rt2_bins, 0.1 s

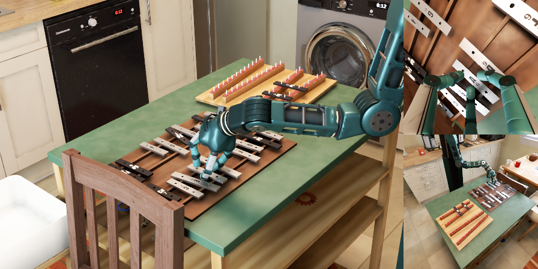R 342 380 37, 32 20 -93, -80 -47 -38, 30, tips 0 -24 153, 20 12 153, -20 12 153. Base. Camera -758 879 802, 80 -36 -48, -43 -90 -5

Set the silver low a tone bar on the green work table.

0 128 128 128 128 128 128 223 128 128 128 128 128 128 128 128 128 128 128 128
